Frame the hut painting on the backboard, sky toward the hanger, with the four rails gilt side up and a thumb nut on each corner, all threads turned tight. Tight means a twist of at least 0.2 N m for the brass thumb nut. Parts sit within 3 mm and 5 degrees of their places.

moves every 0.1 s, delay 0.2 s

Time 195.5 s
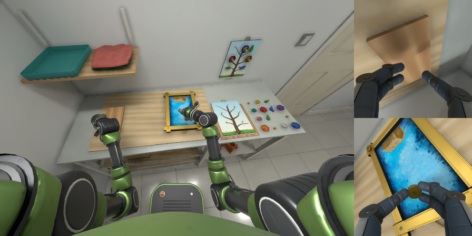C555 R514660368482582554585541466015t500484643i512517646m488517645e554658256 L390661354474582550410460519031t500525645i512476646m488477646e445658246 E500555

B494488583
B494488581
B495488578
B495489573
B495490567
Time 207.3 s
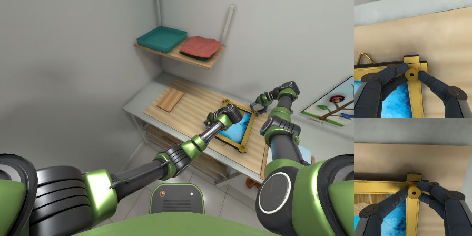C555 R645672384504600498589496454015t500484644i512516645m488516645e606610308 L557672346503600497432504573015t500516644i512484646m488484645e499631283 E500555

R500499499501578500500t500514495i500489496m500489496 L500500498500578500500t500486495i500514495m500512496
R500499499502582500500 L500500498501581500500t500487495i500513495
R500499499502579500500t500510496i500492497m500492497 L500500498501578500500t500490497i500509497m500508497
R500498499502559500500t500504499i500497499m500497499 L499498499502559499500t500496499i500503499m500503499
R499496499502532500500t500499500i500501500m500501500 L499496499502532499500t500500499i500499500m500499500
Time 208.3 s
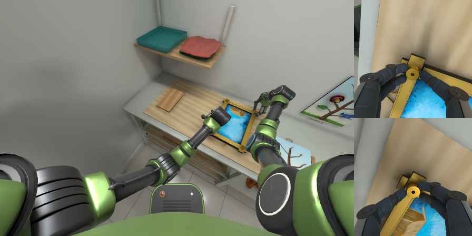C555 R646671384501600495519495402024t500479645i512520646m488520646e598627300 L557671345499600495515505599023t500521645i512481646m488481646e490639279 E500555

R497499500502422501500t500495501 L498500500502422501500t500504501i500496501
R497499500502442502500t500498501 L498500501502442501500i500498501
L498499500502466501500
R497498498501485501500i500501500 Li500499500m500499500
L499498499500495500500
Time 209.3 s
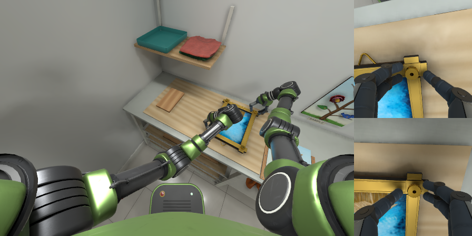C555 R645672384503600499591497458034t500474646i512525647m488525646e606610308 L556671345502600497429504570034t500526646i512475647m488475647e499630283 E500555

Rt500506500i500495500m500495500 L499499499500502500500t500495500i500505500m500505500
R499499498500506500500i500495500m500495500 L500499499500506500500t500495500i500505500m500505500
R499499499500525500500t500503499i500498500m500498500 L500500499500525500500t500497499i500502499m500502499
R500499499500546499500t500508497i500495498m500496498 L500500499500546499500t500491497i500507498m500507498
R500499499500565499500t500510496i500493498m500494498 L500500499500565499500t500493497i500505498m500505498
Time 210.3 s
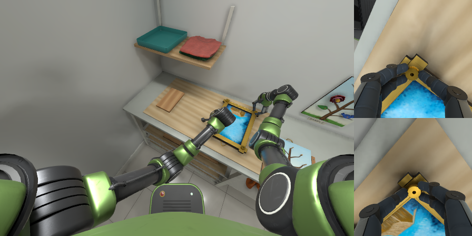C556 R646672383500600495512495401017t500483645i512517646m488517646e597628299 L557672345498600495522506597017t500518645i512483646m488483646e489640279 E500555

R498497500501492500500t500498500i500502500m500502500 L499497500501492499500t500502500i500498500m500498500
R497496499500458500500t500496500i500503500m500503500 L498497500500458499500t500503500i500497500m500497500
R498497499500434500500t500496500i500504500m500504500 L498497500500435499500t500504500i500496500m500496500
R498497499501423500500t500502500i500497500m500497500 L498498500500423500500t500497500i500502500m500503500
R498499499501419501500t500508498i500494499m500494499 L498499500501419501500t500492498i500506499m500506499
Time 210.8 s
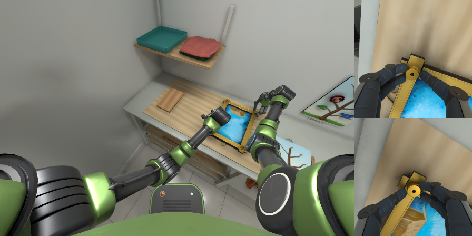C555 R646671383501600495519495402025t500479645i512521646m488521646e598627300 L557671345499600495515505599024t500521645i512480646m488480646e490640279 E500555

R497499499502422501500t500502500i500497500m500497500 L499500500501422501500t500498500i500502500m500502500
R497499499502443501500t500504499i500497499m500497499 L498500500502443501500t500497499i500502499m500502499
R497498499501472501500t500511496i500492497m500492497 L498499500502472501500t500489496i500507498m500508497
R498499500501510501500t500516493i500488495m500487495 L499499500501510500500t500483492i500513495m500514495
R499499500500542500500t500511496i500491497m500490497 L500499500500542500500t500485494
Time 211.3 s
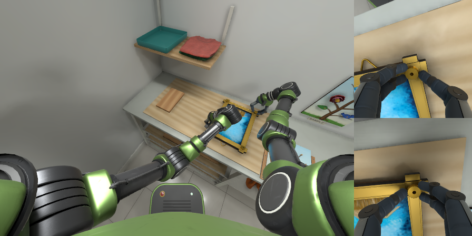C555 R645672383503600499588496452018t500483645i512517646m488518646e605613307 L556672345502600496434504575018t500517644i512482646m488482646e498631283 E500555

R499499500500564500500 L501499500500564500500t500489496i500512497m500511497
R499498500500575500500 L501499499501575500500t500492498i500509498m500508498
R499498500501579500500t500511496m500489496 L501499499501579499500t500492498i500508498
R499498500502577500500t500508497i500493498m500492497 L500499499501577499500t500494498i500505498m500505498
R499498500502558500500t500503499i500498499m500497499 L500499500501558499500t500497499i500502500m500501500
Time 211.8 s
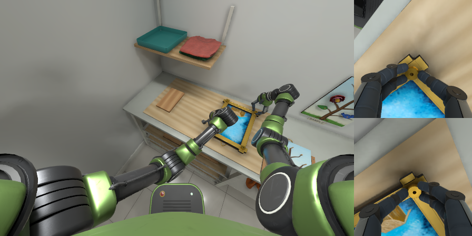C555 R646672383501600495533495406016t500483644i512517646m488517646e599625301 L557672345499600495501505600016t500517645i512483646m488484646e491638279 E500555

R498498500502531499500t500499500i500501500m500501500 L499499500502531499500t500500499i500499500m500499500
R497497499501492499500t500498500i500502500m500502500 L499498500501491499500t500501500i500498500m500498500
R497497499500458499500t500497500i500503500m500503500 L498497500500458500500t500503500i500497500m500497500
R498497499500434500500t500497500i500503500m500504500 L498497500500434500500t500503500i500496500m500496500
R499497499500423500500 L498498500501423500500t500503500
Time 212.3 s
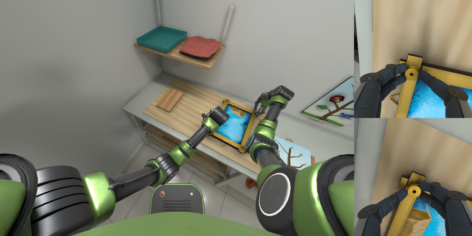C555 R646671384500600496501496400022t500481644i512520646m488519646e596629299 L557671345498600496533505594021t500519645i512481646m488481646e488640279 E500555

R498498499501419501500t500497500i500502500 L498499500501419501500
R498499499501422501500i500502500m500502500 L498500500502422501500t500502500i500498500m500498500
R497499499502442502500t500497500 L498500500502442501500t500503501
Rt500498501i500502500 L498499500502466501500
R497498498501485501500 Lm500499500
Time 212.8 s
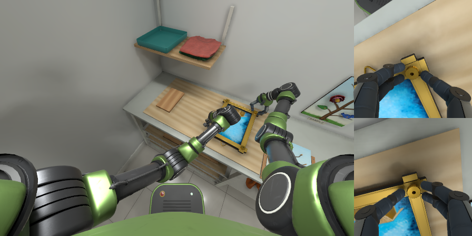C556 R645672383503600498587496451030t500476645i512523646m488523646e605613307 L556672345502600496435504576029t500524645i512477647m488477646e498632283 E500555

hold
hold
R498498499500500500500 L499500499500499500500
hold
hold
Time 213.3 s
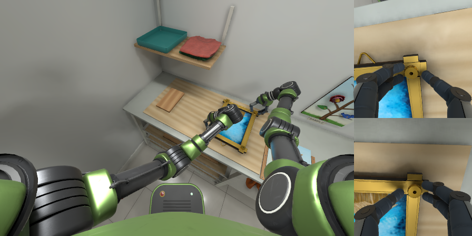C555 R645672383503600499591497458031t500475645i512524646m488524646e606610308 L556671345502600497429504571031t500524645i512477647m488476646e499630284 E500555

hold
R499498498500501500500t500504500i500497500m500497500 L498499498500501500500t500496500i500504500m500504500
R500498497t500505500i500496500m500496500 L498498497500502500500t500495500i500505500m500505500
R500499497500502500500t500505500m500496500 Lt500495500i500505500
R500499498500506500500t500504500i500496500m500496500 L499499498500506500500t500496500i500504500m500505500
R499499499500525499500i500496500m500496500 L500500499500524500500t500495498i500504499m500504499
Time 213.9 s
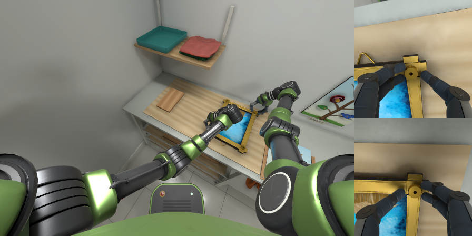C555 R645671383503600499590497457025t500479645i512521646m488521646e606610308 L556671345502600497430504571024t500521645i512480647m488480646e499631283 E500555

R499499500500546499500t500502499i500499500m500499500 L500500499500546499500t500490496i500508497m500508497
R499499499500565499500t500508497i500496499m500496499 L500499499500565499500i500507498m500506498
R499498499501575500500t500512495i500493497m500492497 L500499499500575499500i500506498
R500498499501579500500t500512495i500492497m500491497 L500499499501580500500t500491497i500506498m500506498
R500497500502577500500t500507498i500496499m500495498 L500499499501577500500t500493497i500505498m500505498
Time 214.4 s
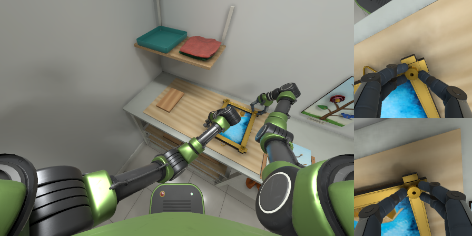C556 R646672383503600496560495420018t500483645i512517646m488518646e601623302 L557672345501600495470505595017t500517644i512483646m488483646e493637280 E500555

R499497500502558500500t500502500i500499500m500499500 L500498500502558499500t500498499i500502499m500502499
R498496501502531499500t500498500i500501500m500501500 L499498500502531499500t500501500i500499500m500499500
R498496500501492500500t500497500i500502500m500502500 L498497500501492499500t500502500i500498500m500497500
R498496499500458500500t500496500i500503500m500503500 L498497500500458499500t500503500i500497500m500497500
R498497499500434500500t500496500i500503500m500504500 L498497499500435499500t500504500i500496500m500496500
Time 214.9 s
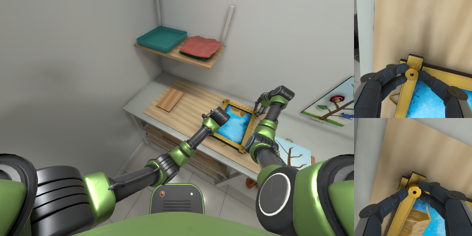C555 R646671384500600496488496401021t500482645i512519646m488520646e595630298 L557671345497600497544504590020t500519645i512482646m488481646e487641278 E500555

R498498499501423500500t500502501i500497501m500496501 L499498500501423500500t500502501i500502501m500503501
R498499499501419501500t500505499i500496499m500495499 L499499499501419500500t500502501m500503501
R498499499501422501500t500501501i500498500m500497500 L498500500501422501500m500504500
R497498499501443502500t500503499i500497499m500497499 L498500500502443501500t500495499i500503499m500503499
R497498499501472502500t500509497i500494498m500493498 L498499501502472501500t500486495i500509496m500509496
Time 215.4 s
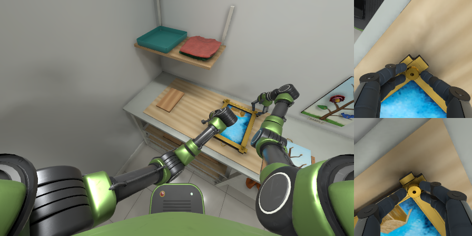C555 R646672383503600496566495425020t500481645i512518646m488519647e603617305 L556671345502600495463505593024t500523645i512482647m488481647e496634281 E500555

R497498499501510501500t500514494i500490497m500489496 L499499500501510500500t500479491i500515493m500515494
R499498499501542500500t500510496i500492498m500490497 L500499500500542500500t500484493i500513495m500514495
R499498499500564499500t500506498i500496499m500493498 L500498499500564500500t500486495
R499498499501575500500 L500498499500575500500t500487495m500512496
R499498500501579500500t500507498m500492498 L500498499501580499500i500511496m500511496
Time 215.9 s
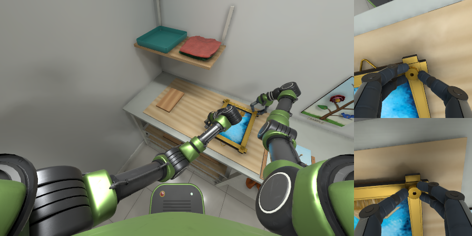C556 R646672383503600497575496434016t500483644i512515646m488518646e603619303 L556672345501600495452505588016t500517643i512484646m488484646e495635280 E500555

R499498500502577500500t500506498m500494498 L500498500501577499500t500490496i500508497m500508497
R499498501502558500500t500502499i500499499m500498499 L500498500502558499500t500497499i500503499m500503499
R498498501502532499500t500499500i500501500m500501500 L500498500502531499500t500501500i500499500m500499500
R497497500501492499500t500498500i500502500m500502500 L499497500501492499500t500502500i500498500m500498500
R497496499500458499500t500497500i500503500m500503500 L499496500500458499500t500503500i500497500m500497500
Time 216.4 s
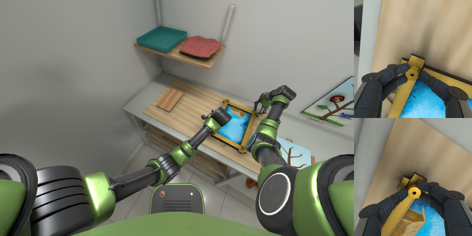C555 R646672383499600496491496401018t500483644i512517646m488519647e595630298 L557672345497600496543505590017t500518644i512484646m488483646e487641278 E500555

R498496499500434500500t500496500i500503500m500504500 L498497500500434499500t500503500m500497500
R499497499501423500500 L499498500501423500500i500498500
R499499499501419501500t500497500i500503500 L498500499501419500500i500497500m500497500
R498500499502422501500 L498500499501422501500t500502501i500496500
R497499499502442501500t500498501i500502501 L498500500502442501500t500503501m500498500
